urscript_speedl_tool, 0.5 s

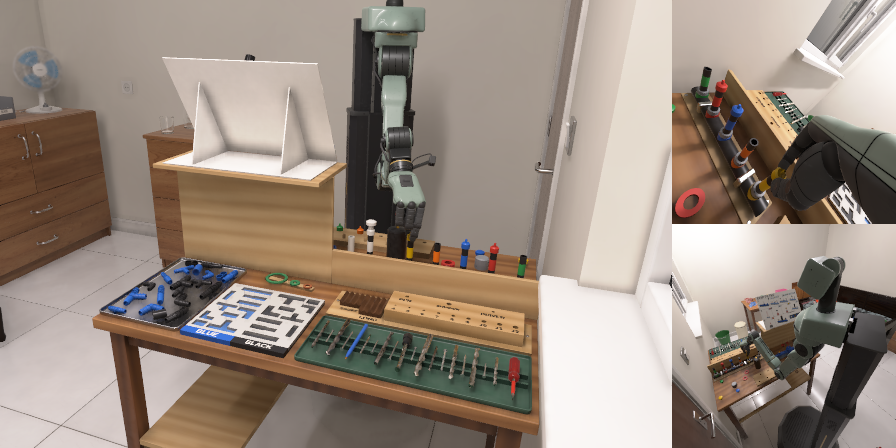R 209 507 1284, 1 100 -2, 10 -2 -99, 5, tips 20 39 148, 21 73 150, 8 54 77, -13 51 69. Base. Camera 642, 1 35 94, 100 -2 0

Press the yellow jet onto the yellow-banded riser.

speedl(in_tool([0.001, -0.004, 0.031, 0.00, 0.00, 0.00]), a=5)
rq_move(255)
set_thumb([-0.001, 0.003, -0.001])
set_index([-0.001, -0.003, -0.002])
set_middle([0.000, 0.000, 0.000])
set_ring([-0.002, 0.002, -0.002])
set_base([0.000, 0.000, 0.000])
